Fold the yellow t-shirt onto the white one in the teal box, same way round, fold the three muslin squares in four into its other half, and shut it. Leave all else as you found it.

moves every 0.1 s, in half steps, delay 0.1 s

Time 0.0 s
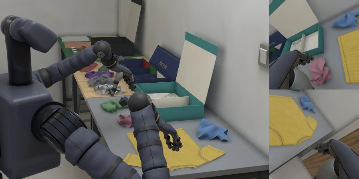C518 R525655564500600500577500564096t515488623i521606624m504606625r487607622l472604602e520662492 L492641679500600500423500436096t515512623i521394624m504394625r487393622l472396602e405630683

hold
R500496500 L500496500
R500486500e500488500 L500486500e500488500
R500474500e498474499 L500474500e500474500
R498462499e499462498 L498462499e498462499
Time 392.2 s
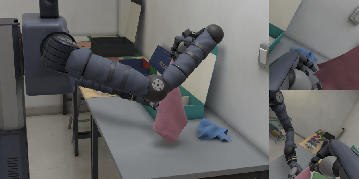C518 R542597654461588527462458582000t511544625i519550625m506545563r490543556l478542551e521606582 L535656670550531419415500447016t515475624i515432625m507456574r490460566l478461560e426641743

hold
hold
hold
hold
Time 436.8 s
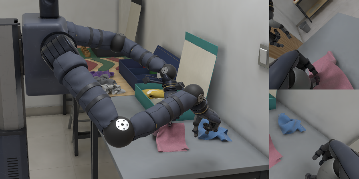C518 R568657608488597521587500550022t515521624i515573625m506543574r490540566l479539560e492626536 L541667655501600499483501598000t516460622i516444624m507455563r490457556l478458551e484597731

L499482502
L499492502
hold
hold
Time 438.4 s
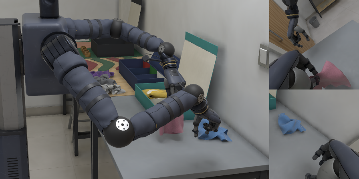C518 R568657608488597521587500550022t515521624i515573625m506543574r490540566l479539560e492627536 L543643661500600499462501592000t515460622i516444624m507455563r490457556l478458551e480580741

L503470532498474499500
L503474532498472499500
L504476535498472499500
L504480535498474499500
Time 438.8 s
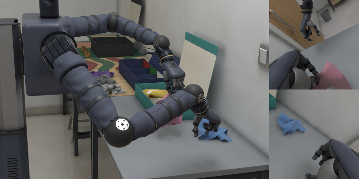C518 R568657608488597521587500550022t515521624i515573625m506543574r490540566l479539560e492627536 L543637668501600497444503583000t515459622i516444624m507455563r490457556l478458551e475575747

L504482535499474498500e480474519
L502484534501474498500e480472517
L502482534500474500500e481474515
L504484535500474500500e481480515
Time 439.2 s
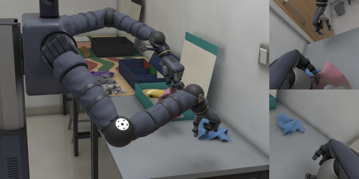C518 R568657608488597521587500550022t515521624i515573625m506543574r490540566l479539560e492626536 L544633675503600497429504570000t515459622i516444623m507455563r490457556l478458551e471569750

L504486535501474498500e478480516
L504486537501474498500e481482513
L504486537498474499500e481486513
L505488539498472499500
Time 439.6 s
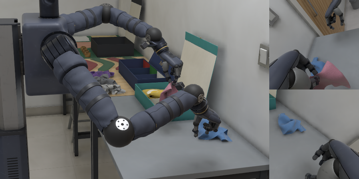C518 R568657608488597521587500550022t515521624i515573625m506543574r490540566l479539560e492626536 L545630683504600497417505555000t515459622i516444623m507455563r490457556l478458551e467566754

L503490539501474498500
L504490541501474498500
L504492541501474498500
L504496541500474500500
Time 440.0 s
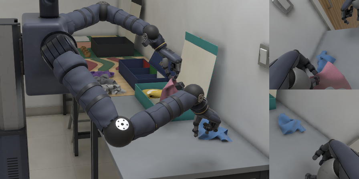C518 R568657608488597521587500550022t515521624i515573625m506543574r490540566l479539560e492626536 L546628692506600497408507538000t515459622i516444623m507455563r490457556l478458551e463565756

L504498541500474500500
L506498544501472498500
L507498546501472498500e484496510
L506500548501474498500e488494507
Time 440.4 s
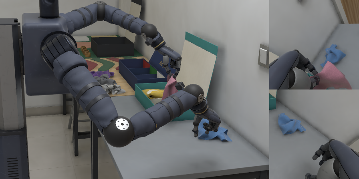C518 R568657608488597521587500550022t515521624i515573625m506543574r490540566l479539560e492626536 L547627701507600498402507519000t515459622i516444623m507455563r490457556l478458551e460565758

L508500550501474498500
L508500550500474500500
L508500550500474500500
L507500552501474498500
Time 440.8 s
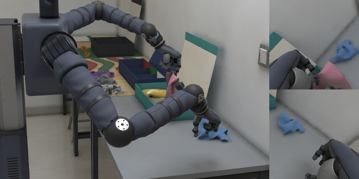C518 R568657608488597521587500550022t515521624i515573625m506543574r490540566l479539560e492626536 L549627712508600500400508499000t515459622i516444623m507455563r490457556l478458551e457565760

L507500552501474498500
L508500542500478500500
L505500531500484500500
L504498516
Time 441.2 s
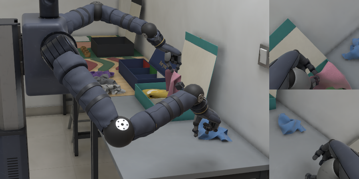C518 R568657608488597521587500550022t515521624i515573625m506543574r490540566l479539560e492626536 L551627721508600501402508482000t515459622i516444623m507455563r490457556l478458551e456566761

hold
hold
hold
hold
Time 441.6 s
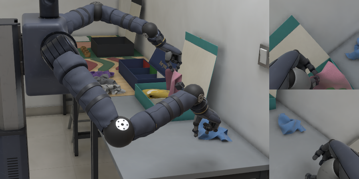C518 R568657608488597521587500550022t515521624i515573625m506543574r490540566l479539560e492626536 L551627723509600501402509480000t515459622i516444623m507455563r490457556l478458551e456566761

hold
hold
hold
hold
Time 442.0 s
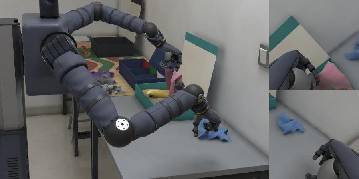C518 R568657608488597521587500550022t515521624i515573625m506543574r490540566l479539560e492626536 L551627723509600501402509481000t515459622i516444623m507455563r490457556l478458551e456566761

hold
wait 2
L497502510499498502500
L496504520499498504500
L493508529500498508500e493496504
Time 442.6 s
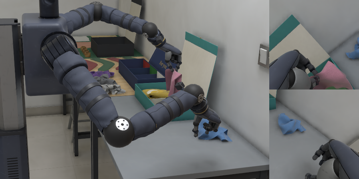C518 R568657608488597521587500550022t515521624i515573625m506543574r490540566l479539560e492626536 L551627725507600501402508480000t515459622i516444623m507455563r490457556l478458551e455566762

L492512533499498510500e493496504
L492514533499498510500e495500503
L493520529497498511500e498502501
L496520522497498511500
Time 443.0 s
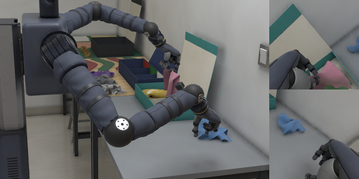C518 R568657608488597521587500550022t515521624i515573625m506543574r490540566l479539560e492627536 L549631732500600500402500478000t515459622i516445623m507455563r490457556l478458551e454566762

L496522513499498510500
L495528509499496510500
L493532508498496512500
L492536506497498511500
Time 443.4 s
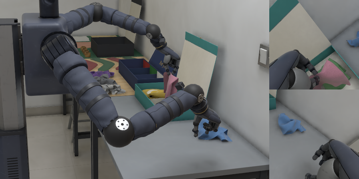C518 R568657608488597521587500550022t515521624i515573625m506543574r490540566l479539560e492626536 L547636734491600498403491476000t515459622i516445623m507455563r490457556l478458551e456568761

L493538504497498511500
L491536503497498511500
L489534501499498510500
L484532497499498510500
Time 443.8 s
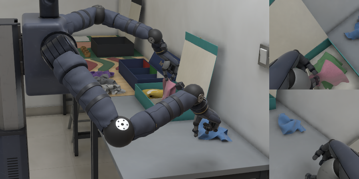C518 R568657608488597521587500550022t515521624i515573625m506543574r490540566l479539560e492626536 L545644735483599496405483475000t515459622i516445623m507455563r490457556l478458551e458571761

L480530496498498508500
L480530496498500508500
L488528498498500508500
L502528501e513504491
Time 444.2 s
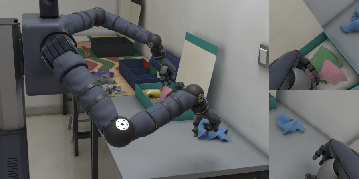C518 R568657608488597521587500550022t515521624i515573625m506543574r490540566l479539560e492626536 L541651734477597494406477475000t515459622i516445623m507455563r490457556l478458551e458573761

L514530502
L522528504
L524526505
L525524508501500498500
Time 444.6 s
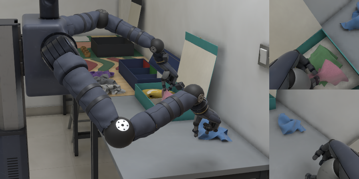C518 R568657608488597521587500550022t515521624i515573625m506543574r490540566l479539560e493627536 L545657735477597494406476475000t515459622i516445623m507455563r490457556l478458551e462576758

L523526507501500496500
L523526507
L525524506
L525522506501500496500
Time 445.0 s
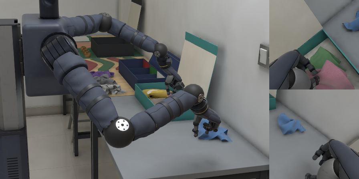C518 R568657608488597521587500550022t515521624i515573625m506543574r490540566l479539560e493627536 L550662736478597494406477475000t515459622i516445623m507455563r490457556l478458551e466580755

L525522506
L521518506
L515514505501500498500
L508506502
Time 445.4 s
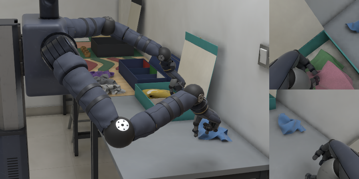C518 R568657608488597521587500550022t515521624i515573625m506543574r490540566l479539560e493627536 L555666737480598495406479475000t515459622i516445623m507455563r490457556l478458551e469583752

hold
hold
hold
L503504503
L509508505500498500500
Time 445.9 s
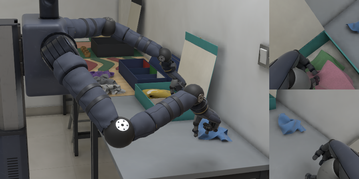C518 R568657608488597521587500550022t515521624i515573625m506543574r490540566l479539560e493627536 L555667737480598495405479475000t515459622i516445623m507455563r490457556l478458551e470583752

L515512505501494498500
L517514505501494498500
L519518508501494498500
L519520508501494498500
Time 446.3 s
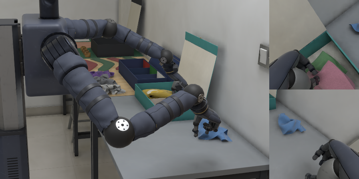C518 R568657608488597521587500550022t515521624i515573625m506543574r490540566l479539560e493627536 L559669739481598495406480472000t515459622i516445623m507455563r490457556l478458551e472586749

L517520507501492498500
L517518507501492498500
L517520505501494498500
L517520507501494498500
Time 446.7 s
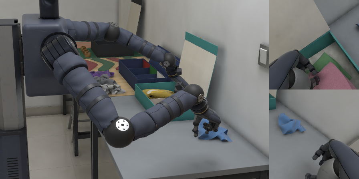C518 R568657608488597521587500550022t515521624i515573625m506543574r490540566l479539560e493627536 L562674740482598494408481466000t515459622i516445623m507455563r490457556l478458551e475590745

L515522507501494498500e513512479
L514520508501496498500
L511518505501496498500
L507514504
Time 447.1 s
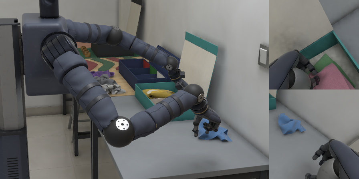C518 R568657608488597521587500550022t515521624i515573625m506543574r490540566l479539560e492626536 L566678742483598493409482463000t515459622i516445623m507455563r490457556l478458551e478593741

L506506502501498498500
hold
hold
hold
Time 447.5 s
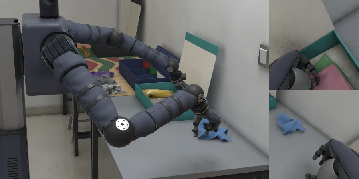C518 R568657608488597521587500550022t515521624i515573625m506543574r490540566l479539560e492626536 L567679742484599493409483462000t515459622i516445623m507455563r490457556l478458551e479594740

hold
L494488498500502500500
L487476496500504500500
L479460494500506500500
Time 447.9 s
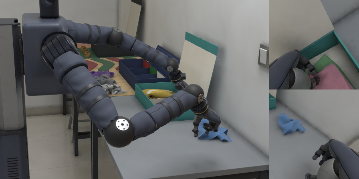C518 R568657608488597521587500550022t515521624i515573625m506543574r490540566l479539560e492626536 L565677741484599494409483463000t515459622i516445623m507455563r490457556l478458551e477592743

L474450490500508500500
L472444489500508500500
L472446489501506498500e471452533
L470446489501504498500
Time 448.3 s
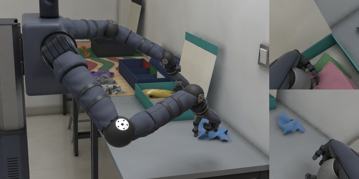C518 R568657608488597521587500550022t515521624i515573625m506543574r490540566l479539560e492626536 L560666739485599495407484468000t515459622i516445623m507455563r490457556l478458551e471583750

L470446489501506498500
L471446491501506498500
L471444491501504496500
L473444492501504496500
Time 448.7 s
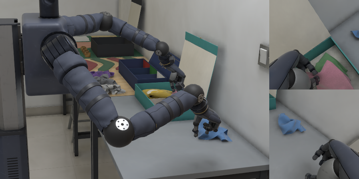C518 R568657608488597521587500550022t515521624i515573625m506543574r490540566l479539560e492626536 L554654737488599496405487471000t515459622i516445623m507455563r490457556l478458551e464576756

L473442492501504498500
L475442492501504498500
L475442492501504496500e470470516
L471448491501502496500e468470515
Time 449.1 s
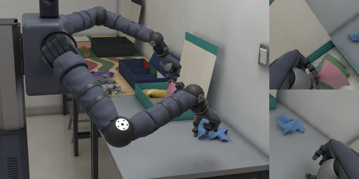C518 R568657608488597521587500550022t515521624i515573625m506543574r490540566l479539560e492626536 L548642736490600498404490474000t515459622i516445623m507455563r490457556l478458551e457570761

L465452491501502498500
L459458490
L453462488
L448468486500500500500
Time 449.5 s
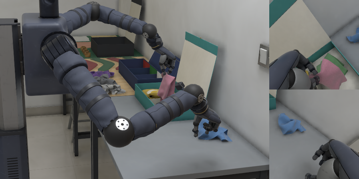C518 R568657608488597521587500550022t515521624i515573625m506543574r490540566l479539560e492626536 L540633734492600498404491475000t515459622i516445623m507455563r490457556l478458551e449566764

L444476485
L440488484499500502500
L438498483498500506500e462498514
L436508483e463498512
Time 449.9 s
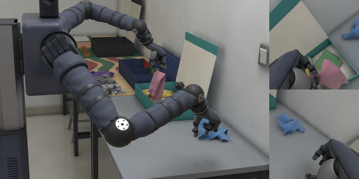C518 R568657608488597521587500550022t515521624i515573625m506543574r490540566l479539560e492626536 L527630730491600498404491474000t515459622i516445623m507455563r490457556l478458551e440565768

L438514483498500506500
L448518486498500508500
L461524490498500508500
L475540492498500506500
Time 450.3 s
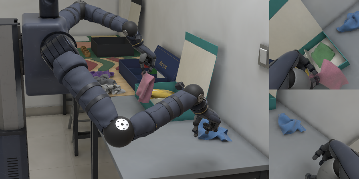C518 R568657608488597521587500550022t515521624i515573625m506543574r490540566l479539560e492626536 L516634727487599497404486474000t515459622i516445623m507455563r490457556l478458551e434567770

L483552495498500506500
L490550497
L496540499499500504500
L498524499
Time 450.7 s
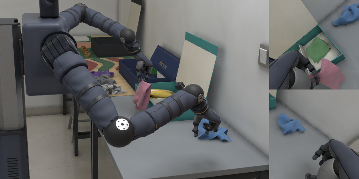C518 R568657608488597521587500550022t515521624i515573625m506543574r490540566l479539560e492626536 L513644727483599496405483475000t515459622i516445623m507455563r490457556l478458551e435570770

hold
hold
hold
hold
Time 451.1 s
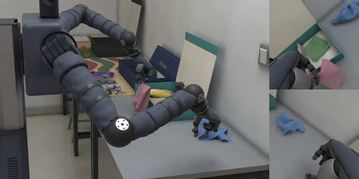C518 R568657608488597521587500550022t515521624i515573625m506543574r490540566l479539560e492626536 L513645727483598496405483475000t515459622i516445623m507455563r490457556l478458551e436571770

hold
hold
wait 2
L506502502
L511506503499502502500
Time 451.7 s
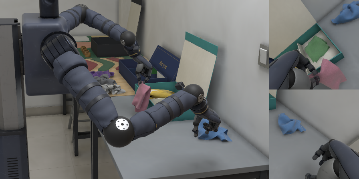C518 R568657608488597521587500550022t515521624i515573625m506543574r490540566l479539560e492626536 L513645727483598496405483475000t515459622i516445623m507455563r490457556l478458551e436571770

L520510504499504504500e518496495
L525512508499504504500e523492492
L527512508499504504500
L527512508499502504500
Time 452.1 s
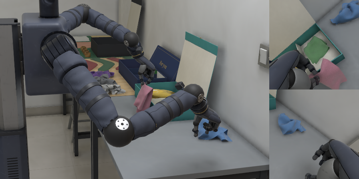C518 R568657608488597521587500550022t515521624i515573625m506543574r490540566l479539560e492626536 L518647728480598495405480477000t515459622i516445623m507455563r490457556l478458551e441570769

L527514506499502504500
L527516508499504504500
L525516508
L525514508499502502500
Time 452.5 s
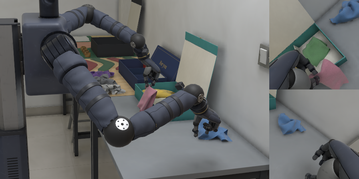C518 R568657608488597521587500550022t515521624i515573625m506543574r490540566l479539560e492626536 L523650729477597495405477480000t515459622i516445623m507455563r490457556l478458551e446571767

L525514508
L525516508499500502500
L525518506499500502500
L525518508
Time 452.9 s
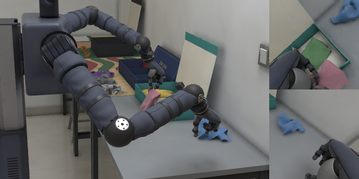C518 R568657608488597521587500550022t515521624i515573625m506543574r490540566l479539560e492626536 L529653731476597495405475480000t515459622i516445623m507455563r490457556l478458551e451572765

L523518507499500502500
L523516507
L524518505
L523518507500500500500
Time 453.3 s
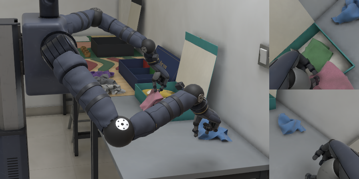C518 R568657608488597521587500550022t515521624i515573625m506543574r490540566l479539560e492626536 L534657732474596494405474481000t515459622i516445623m507455563r490457556l478458551e455575762

L519514506e518502489
L513510504
L506504502500500500500
L500502500
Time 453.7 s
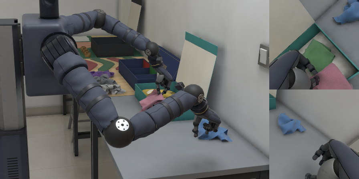C518 R568657608488597521587500550022t515521624i515573625m506543574r490540566l479539560e493627536 L537660733474596494406474481000t515459622i516445623m507455563r490457556l478458551e458575761

hold
hold
hold
hold
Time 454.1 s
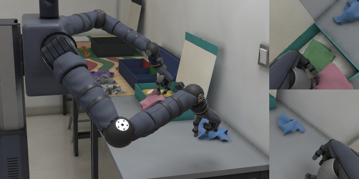C518 R568657608488597521587500550022t515521624i515573625m506543574r490540566l479539560e493627536 L537660733474596494406473481000t515459622i516445623m507455563r490457556l478458551e458575761

hold
hold
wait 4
L504502501
L509506505501498502500
